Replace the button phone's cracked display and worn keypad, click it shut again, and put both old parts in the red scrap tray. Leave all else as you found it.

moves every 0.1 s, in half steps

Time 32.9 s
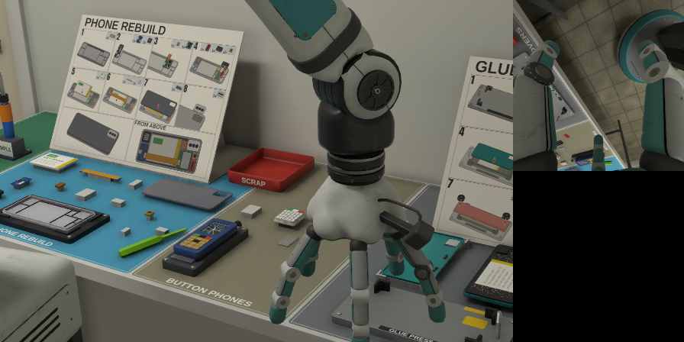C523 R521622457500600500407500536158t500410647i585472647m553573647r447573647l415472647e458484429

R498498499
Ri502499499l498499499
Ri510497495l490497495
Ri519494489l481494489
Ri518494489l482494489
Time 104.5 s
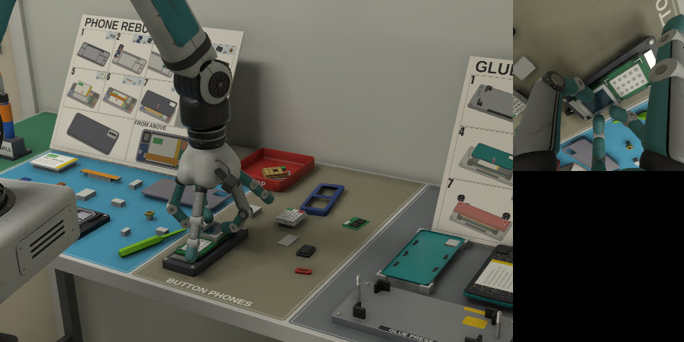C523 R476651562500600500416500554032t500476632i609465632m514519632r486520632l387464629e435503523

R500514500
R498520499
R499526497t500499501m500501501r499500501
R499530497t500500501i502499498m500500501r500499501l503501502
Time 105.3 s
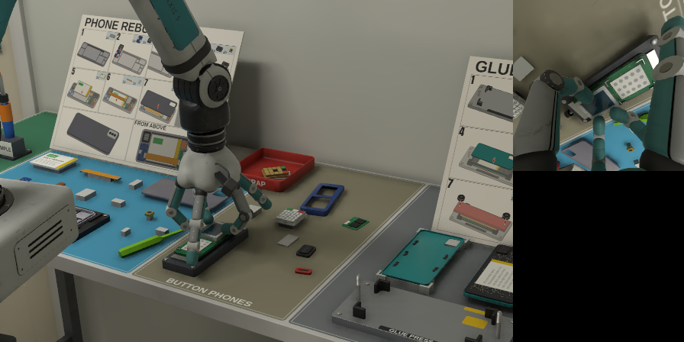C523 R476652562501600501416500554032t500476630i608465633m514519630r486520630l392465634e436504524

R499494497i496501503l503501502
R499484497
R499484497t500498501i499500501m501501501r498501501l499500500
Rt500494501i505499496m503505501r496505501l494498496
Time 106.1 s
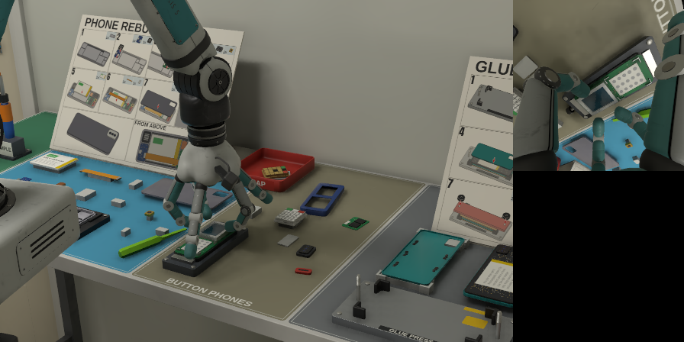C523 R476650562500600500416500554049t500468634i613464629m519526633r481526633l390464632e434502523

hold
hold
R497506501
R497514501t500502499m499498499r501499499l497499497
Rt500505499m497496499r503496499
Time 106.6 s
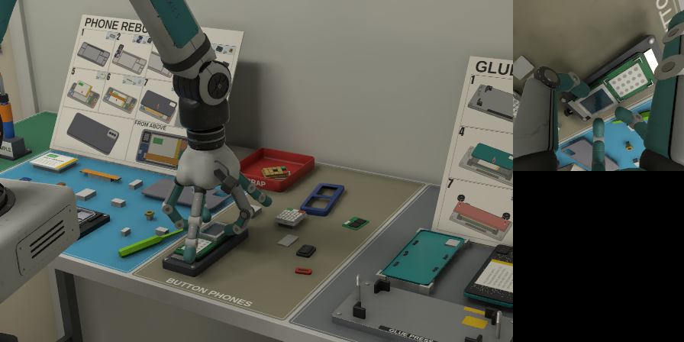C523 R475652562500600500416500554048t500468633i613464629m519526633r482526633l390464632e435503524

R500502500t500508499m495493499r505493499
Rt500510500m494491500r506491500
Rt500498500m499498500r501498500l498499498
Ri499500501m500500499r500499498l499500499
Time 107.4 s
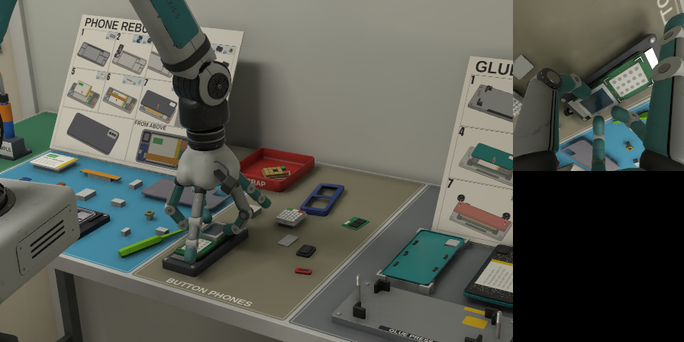C523 R475651562500600500416500554039t500471633i610464632m515522633r485522633l391465633e435503524

Ri499500501l499500499
Ri499500501
hold
Rt500502499m499498499
Rt500501500m500499500r500499500
Rt500499500i501500500m500501500r500501500
Rm501501500r499501500
Rt500498500
Rt500497500i502499498m503503500r497503500l499500499
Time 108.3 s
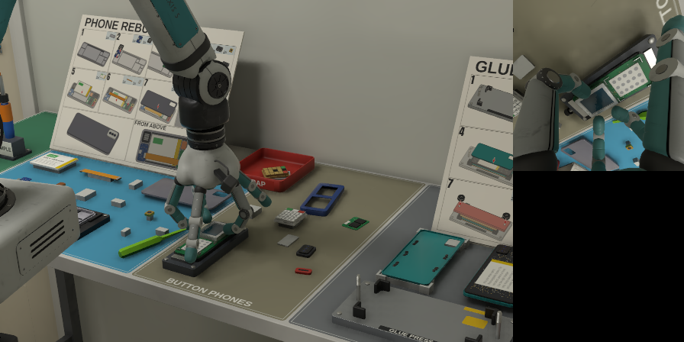C523 R475651562500600500416500554041t500470633i609465633m516522633r484523633l391465633e435503524

Rt500497501i503499497m503504500r497504500l498499498
Rt500499500l497499497
Ri504499497
Rl498499498
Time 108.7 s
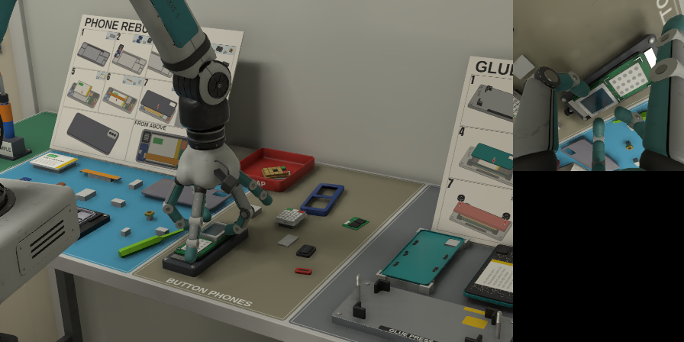C523 R475651562500600500416500554048t500467634i609465633m519526633r481526633l389464631e435503524

Ri503499497
hold
hold
R507478500500514500500t500496504m502503504r498503504
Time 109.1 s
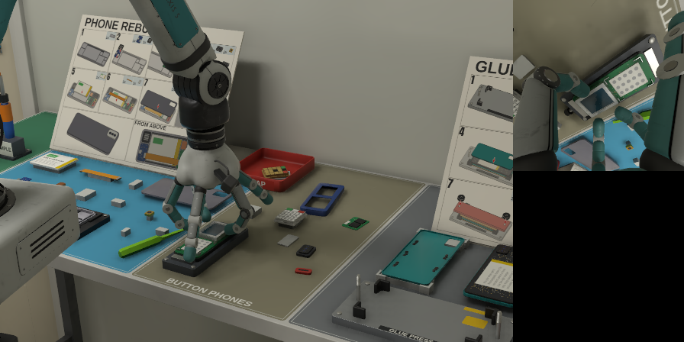C523 R475651562500600500416500555049t500468634i612464630m519526634r481526634l388463629e435503524

R515460503500528500500t500494507m504506508r496506508
R528460505500546500500t500490511m506508511r494507511
R538474509500562500500t500489509m506509509r494508509
R545486512500568500500t500489506m507509506r493509506
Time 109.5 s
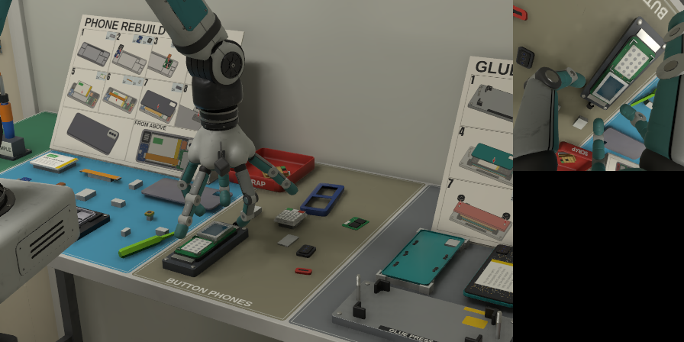C523 R482644564500600500443500582073t500456645i612464629m526536645r474536645l388463629e434502521

R544492511500568500500t500489502m507509502r493509502
R542496510500570500500
R539498510500570500500t500495500
R539500510500570500500
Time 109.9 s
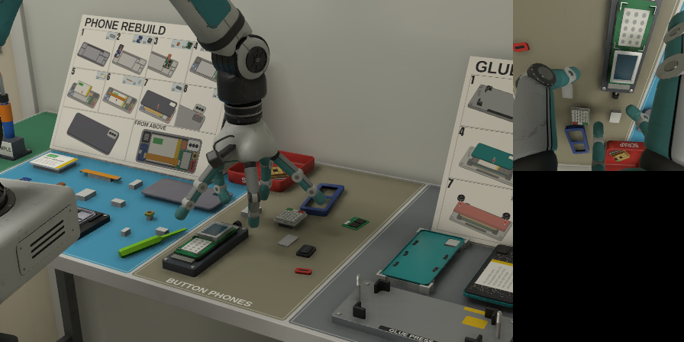C523 R491643567500600500491500600091t500446647i612464629m532543646r468543646l388463629e438504523

R539500510500570500500
R544504511500568500500
R544510511501566498500
R533520508501558498500
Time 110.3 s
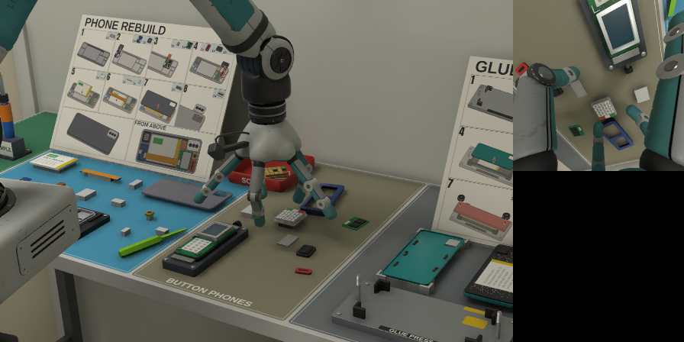C523 R501645569500600500540500592092t500446647i612464629m532544646r468543646l388463629e444509525

R521524505500544500500
R511516502500524500500
hold
hold
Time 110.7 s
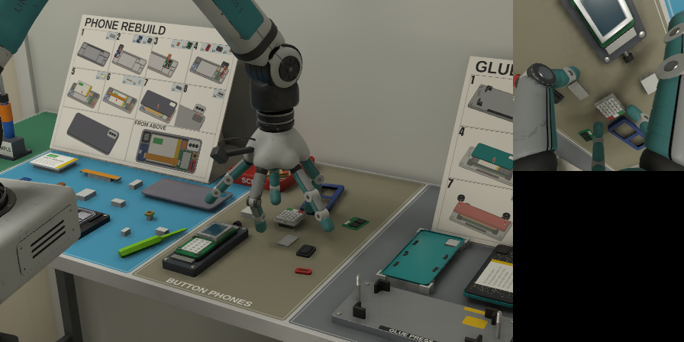C523 R503648570500600500554501584092t500446647i612464629m532544646r468543646l388463629e447512527

hold
hold
R500508500
R501518498
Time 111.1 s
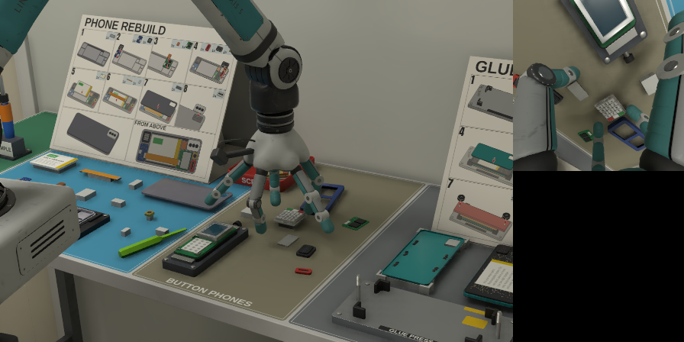C523 R503649570500600500554500584092t500446647i612464629m532544646r468543646l388463629e447512527

R501520498
R500514500
R500508500
R498506499
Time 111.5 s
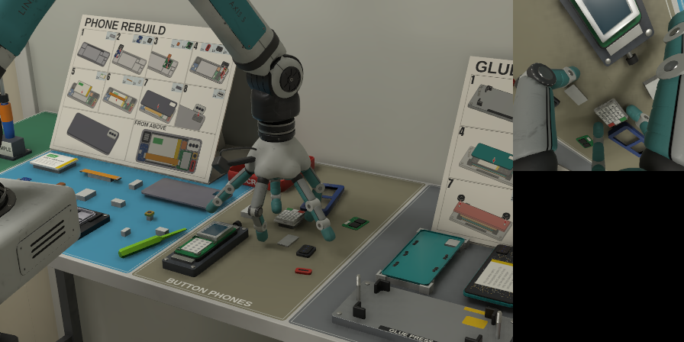C523 R503653570500600500554500584092t500446647i612464629m532544646r468543646l388463629e449514529

hold
hold
Rt500502500m499499500r501499500
Rt500505500m497496500r503496500
R499500497t500509500m495493500r505493500
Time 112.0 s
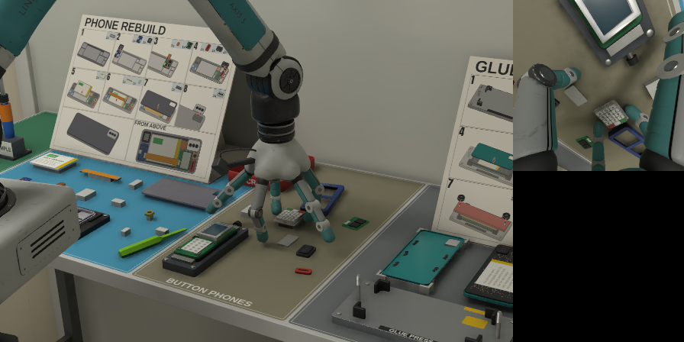C523 R503653570500600500554500584087t500449647i612464629m530542646r470541646l388463629e449514529

Rt500511497m493491498r507491498
Rt500504498m499499500r501499500
Rt500504500i497501502m498497500r502498500l502501502
Ri494502505r502498500l506502505
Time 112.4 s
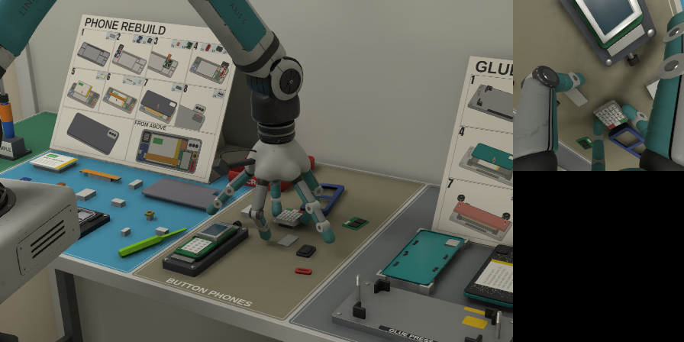C523 R503653570500600500554500584074t500457646i611464631m527537646r473537646l388464630e449514529

Rt500506500i494502505m496495500r504495500
Rt500505498i494502505m496495499r504495499l506502505
Ri494502505l506502505
R498498499i494502504l506502505
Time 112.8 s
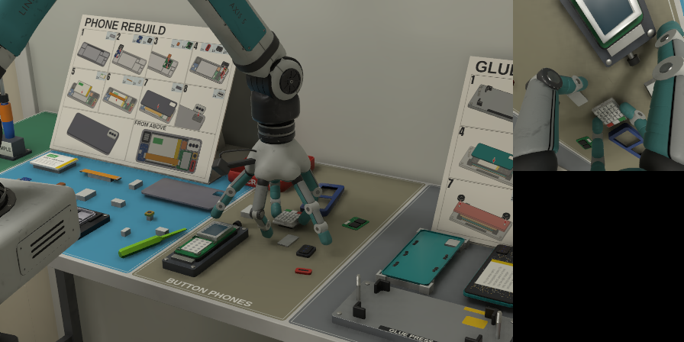C523 R503653570500600500554500584065t500462644i604467637m526533646r474532646l396466636e449514529

Ri494502504m497499500l506502504
Ri494502504l505502504
Ri495501503l504501502
Rl503501502
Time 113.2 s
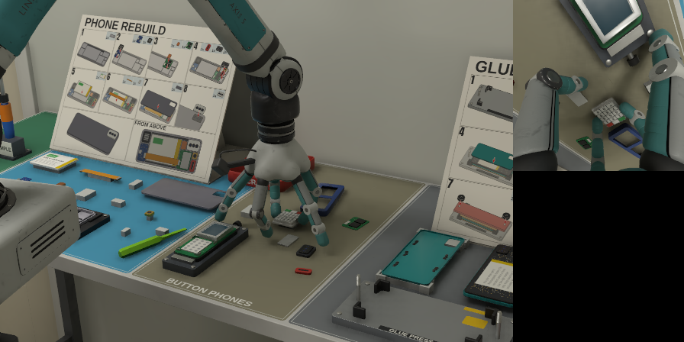C523 R503653570500600500554500584064t500463644i597469641m526533646r474532646l402468641e449514529

Rl501500501
Rl502501501
Rl501500500
Rl499500499
Rl501500500
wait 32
R498496499
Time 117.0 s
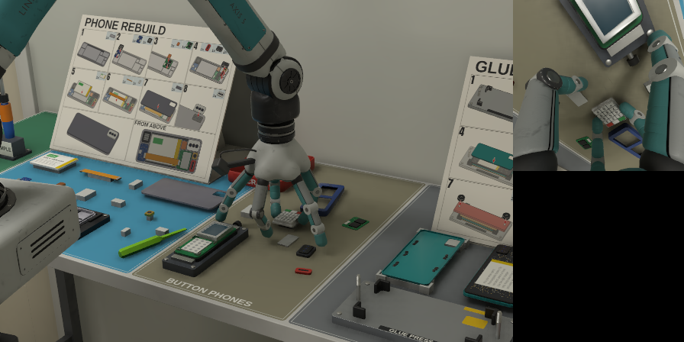C523 R503653570500600500554500584064t500463644i596469641m526533646r474532646l405469642e449514529

R498492499
R500486500m497499499
R501482498
R499480497
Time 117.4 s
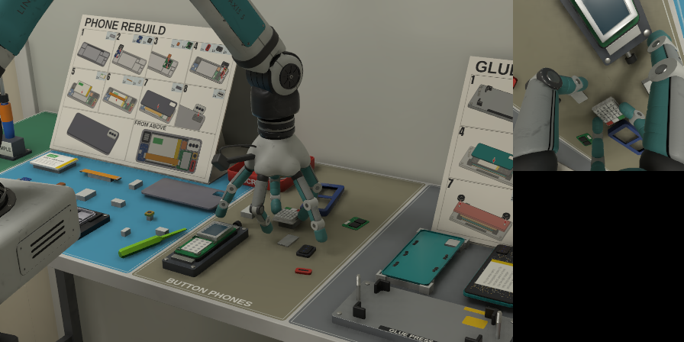C523 R503651570500600500554500584063t500463644i596469641m524532646r476532645l405469642e448513528

R498482499t500501499
R498488499
Rt500497498i517495488m500501497r500501497l482494487
Rt500498501i516495489m501501500r499501500l483495488
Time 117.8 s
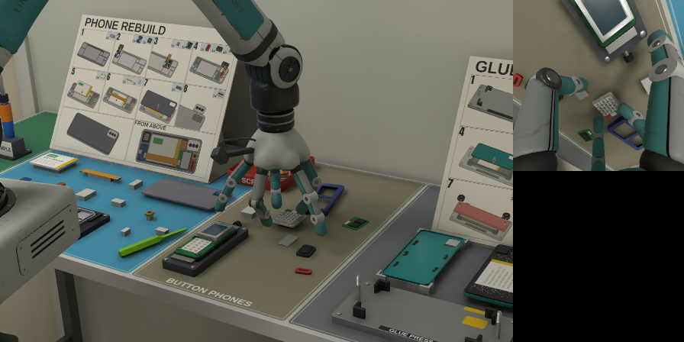C523 R503649570500600500554500584061t500463643i599468640m523532645r477531645l402468640e447512527

Rt500501499i507498495m499499499r501499499l492498494
Rt500496503i505498495m502503502r498503502l495498495
Rt500492503m504505502r496506502
Rt500488503i507498493m506508502r494509502
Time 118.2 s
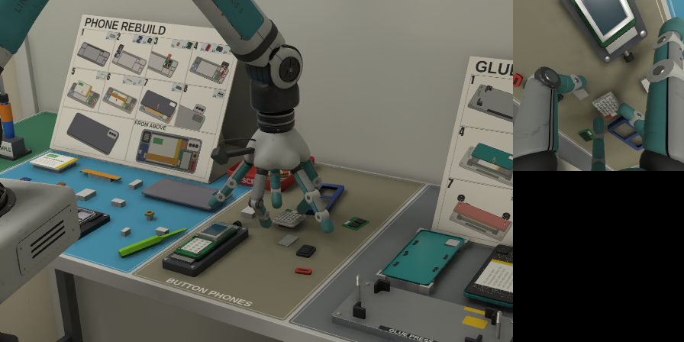C523 R503649570500600500554500584068t500458645i608465634m525534645r475534645l389464631e447512527

Rt500488501m507509501r493510501
Rt500492501i504499496
Rl499500500
hold
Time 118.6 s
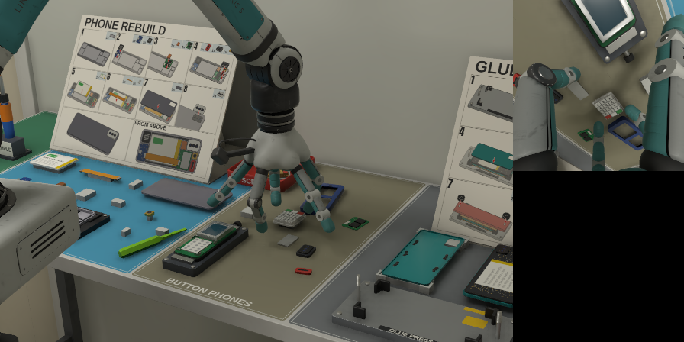C523 R503649570500600500554500584090t500447647i609465632m531542646r469543646l387463629e447512527

Rm501501500
hold
hold
R498496499
hold
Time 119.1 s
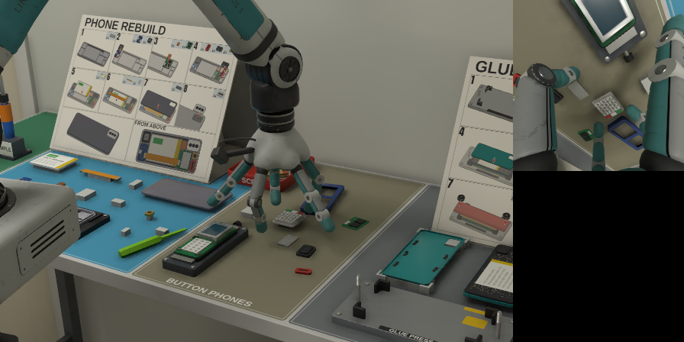C523 R503648570500600500554500584091t500446647i609465633m532543646r469544646l387463629e447512527

hold
hold
R499508494503502499500
R497516491503504499500
R496518492
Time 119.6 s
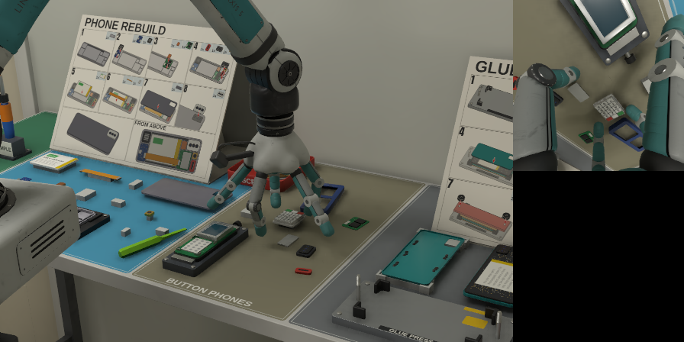C523 R502650569500600501555499584091t500446647i609465633m532543646r469544646l387463629e448512527

R498516496
R499512497
R499506497
R498502499
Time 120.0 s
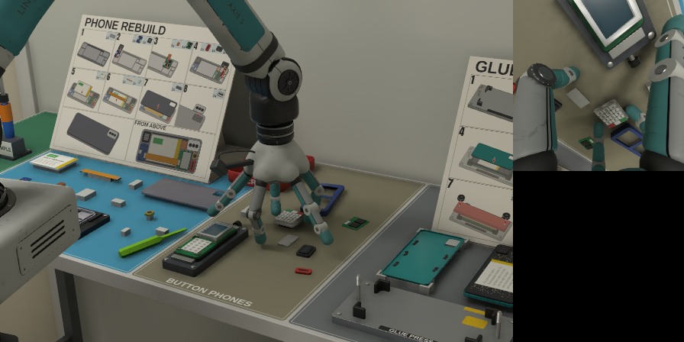C523 R502653569500600501555499583091t500446647i609465633m532543646r469544646l387463629e449513528

hold
hold
Rt500502499m499499500r501499500
Rt500506499m497496500r503496500
Rt500509500m495493500r505493500
